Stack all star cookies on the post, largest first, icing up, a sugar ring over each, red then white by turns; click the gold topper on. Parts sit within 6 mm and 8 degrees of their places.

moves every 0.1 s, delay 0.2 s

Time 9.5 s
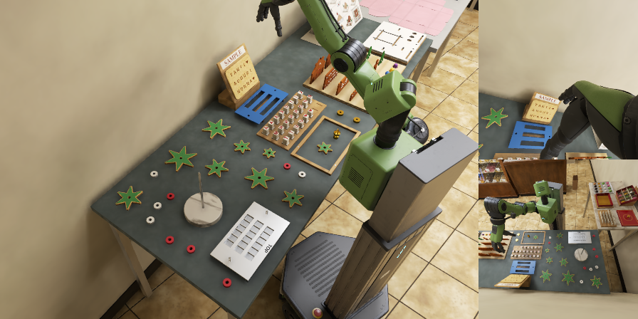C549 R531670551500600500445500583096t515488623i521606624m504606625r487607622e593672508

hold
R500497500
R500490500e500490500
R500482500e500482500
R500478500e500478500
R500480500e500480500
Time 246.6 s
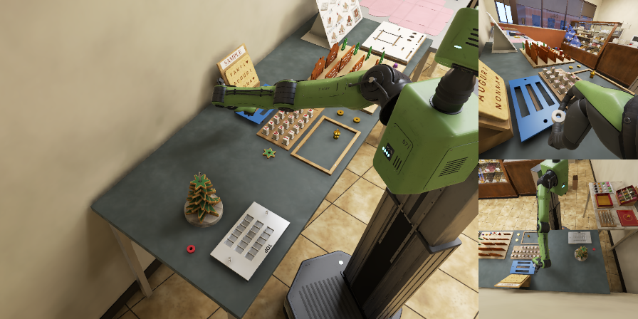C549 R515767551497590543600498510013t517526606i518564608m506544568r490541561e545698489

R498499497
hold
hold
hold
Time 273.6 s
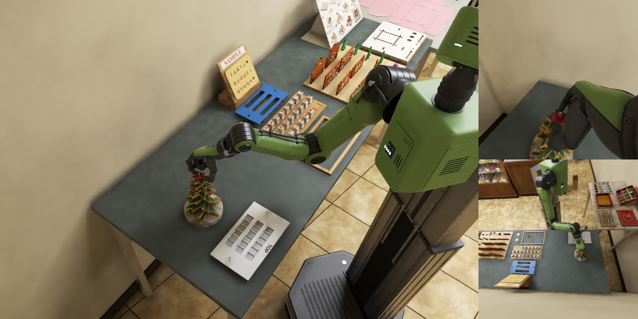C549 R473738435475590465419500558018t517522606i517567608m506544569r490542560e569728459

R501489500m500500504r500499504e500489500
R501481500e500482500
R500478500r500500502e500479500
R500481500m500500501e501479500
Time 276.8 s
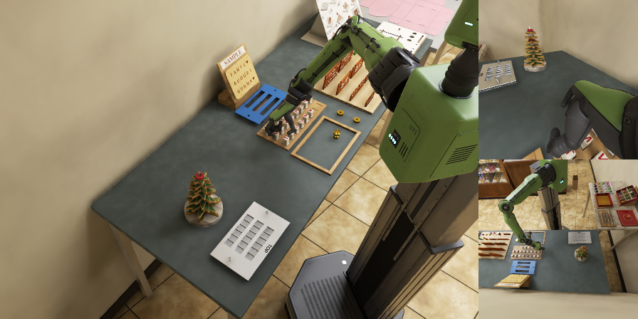C549 R550766510513586451401507485030t516516607i516578607m506544574r490540566e602663528

R547500531499499501500
R547499529500499502500
R548499528502499502500
R549500526503499503500
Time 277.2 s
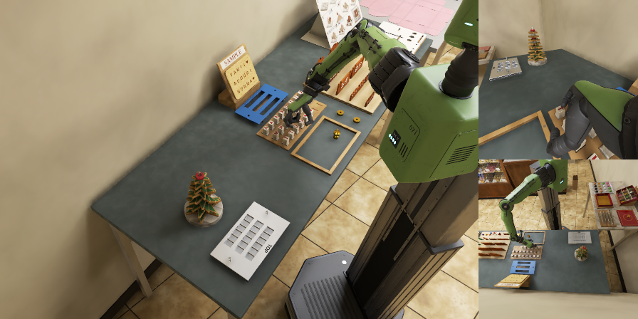C549 R570767525513585448402505483030t516516607i516578607m506544574r490540566e611666527

R550501524504501503500
R549503519504503503500
R547505514504504502500
R541507509504505501500
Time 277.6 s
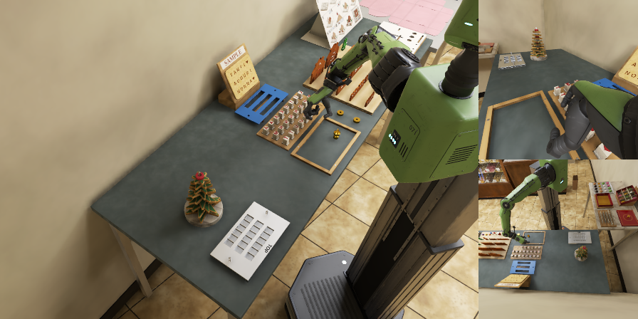C549 R591768536509587452401501484030t516516607i516578607m506544574r490540566e620670524

R534508505504505500500
R524507502503504500500
R515504500
R508502500501501500500
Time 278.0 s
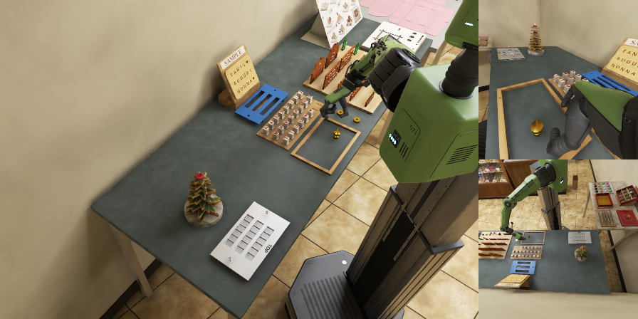C549 R607771540504590456400500491030t516516607i516578607m506544574r490540566e629675520

hold
hold
hold
hold
hold
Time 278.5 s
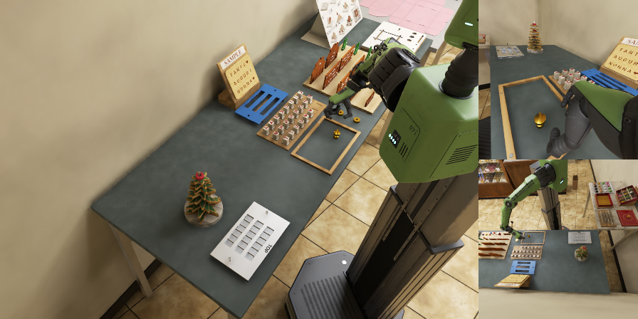C549 R610772540503590457400500492030t516516607i516578607m506544574r490540566e631677518

R499499500
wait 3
Rt500500501i500501502
Rt501496508i499507510
Rt501487515i498517516
Rt499478515i499521514
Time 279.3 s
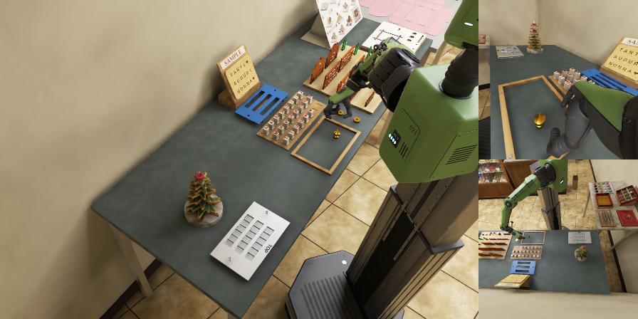C549 R610772540503590457400500492030t516516607i516578608m506544574r490540566e631677518

Rt499478508i501516506
Ri501510500
Rt499493499
hold
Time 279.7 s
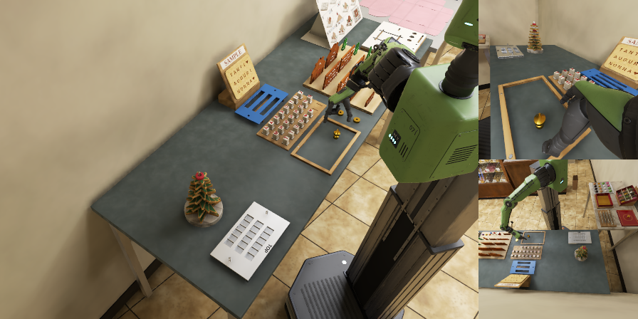C549 R610772540503590457400500492063t516495624i514602625m506544574r490540566e631677518

hold
hold
R500499496500499500500t500505501i500494501
R500499492500497500500t500511501i500488501
R499500490499496500500t500514501i500488501
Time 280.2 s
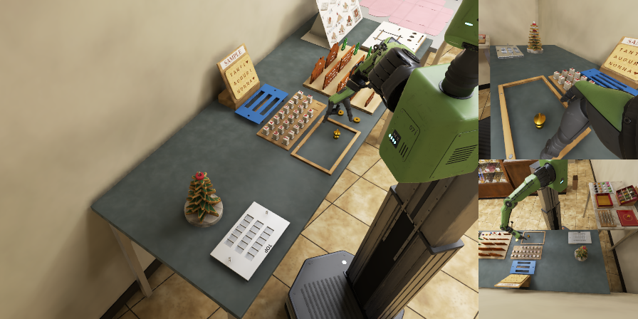C549 R610772540503590457400500492071t515488623i515604624m506544574r490540566e631677518

R499500491499495500500t500513500i500492499
R500500490499495500500t500512500i500491499
R500501489500496501500t500512500i500489500
R500503488500498501500t500506500i500489500
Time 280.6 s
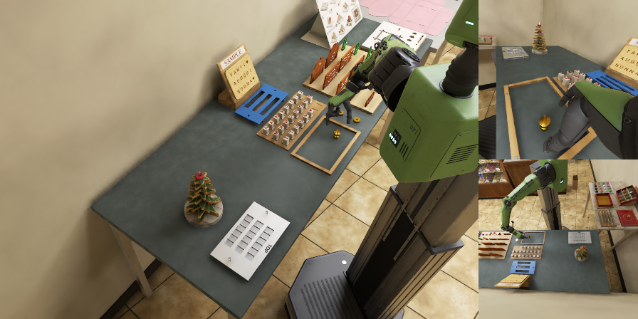C549 R610772537506590457401500487050t515502624i515591626m506544574r490540566e631674519

R500505488t500504500i500495500
R500507491500501500500t500503500i500497500
R500508495500503500500
R499509497500504500500t500499500
